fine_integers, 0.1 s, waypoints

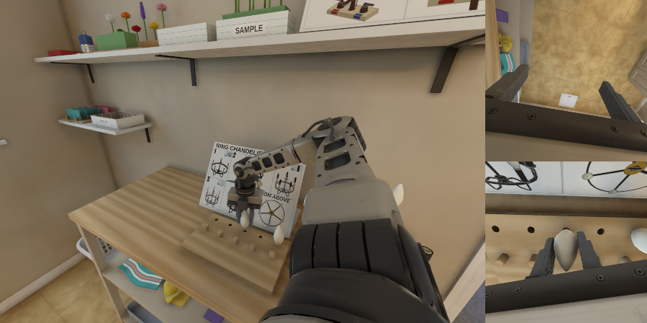R 334 -572 910, 0 0 -100, -97 -25 0, 33. L 398 66 1327, 0 0 -100, 0 100 0, 110. Base. Head -62 24. Camera 84 -82 1386, 43 -81 -41, -88 -47 0
33372,-57182,90971,24842,-19189,46,3338,39809,6629,132722,16,-31412,7,11000,0,0,0,-10825,4182

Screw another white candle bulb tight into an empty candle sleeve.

33270,-56041,99250,24751,-19287,67,3049,39789,6654,132737,18,-31417,12,11000,-21,1,0,-10780,4196
